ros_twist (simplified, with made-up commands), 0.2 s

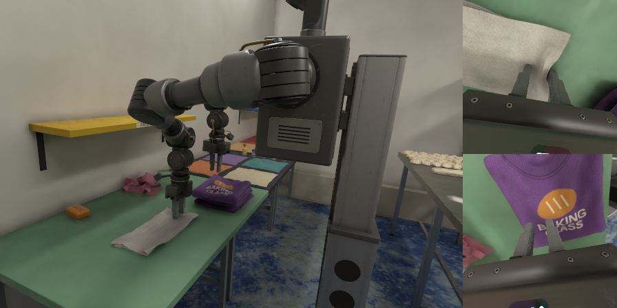R 416 -232 138, 0 0 -100, -99 12 0, 22. L 455 -6 13, 0 5 -100, -1 -100 -5, 30. Base. Camera -41 779 467, 35 -91 -23, -93 -37 6

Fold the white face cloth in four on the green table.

right_twist: {linear: {x: 0.000, y: 0.000, z: 0.000}, angular: {x: 0.00, y: 0.00, z: 0.00}}
right_gripper: {position: 0.022}
left_twist: {linear: {x: 0.002, y: 0.001, z: 0.000}, angular: {x: 0.09, y: 0.00, z: 0.00}}
left_gripper: {position: 0.020}
cmd_vel: {linear: {x: 0.000, y: 0.000}, angular: {z: 0.00}}
